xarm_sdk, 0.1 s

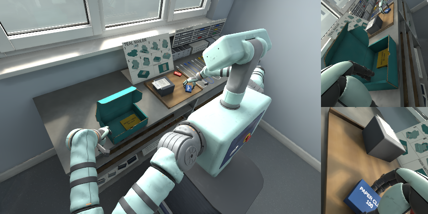R 467 -369 746, 0 0 -100, 75 66 0, 42, tips 13 9 105, 18 64 105, 4 65 105. L 333 370 877, 0 0 -100, -64 77 0, 81, tips 13 11 103, 18 -89 104, 3 -89 105. Base. Camera -29 469 1537, 44 -50 -75, -63 -76 14
right.set_servo_cartesian([467.4, -369.2, 745.6, -179.8, 0.0, 131.2])
right.set_gripper_position(443)
right.move_thumb(12.6, 9.5, 104.6)
right.move_index(17.5, 63.6, 105.1)
right.move_middle(3.6, 64.6, 105.0)
left.set_servo_cartesian([333.3, 370.4, 876.9, -180.0, 0.0, -140.2])
left.set_gripper_position(850)
left.move_thumb(13.2, 10.8, 103.1)
left.move_index(17.5, -89.1, 104.2)
left.move_middle(3.2, -89.4, 104.8)
base.move(0.0, 0.0, 0.0)

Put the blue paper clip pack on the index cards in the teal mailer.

right.set_servo_cartesian([467.9, -369.3, 774.9, -179.9, 0.0, 131.2])
right.set_gripper_position(284)
right.move_thumb(12.9, 20.5, 103.7)
right.move_index(17.5, 55.6, 104.1)
right.move_middle(3.5, 60.4, 104.2)
left.set_servo_cartesian([333.5, 370.2, 877.0, -179.9, 0.0, -140.2])
left.move_thumb(13.2, 10.9, 103.6)
left.move_index(17.4, -89.1, 104.4)
left.move_middle(3.2, -89.2, 104.8)
base.move(-0.1, 0.1, 0.0)
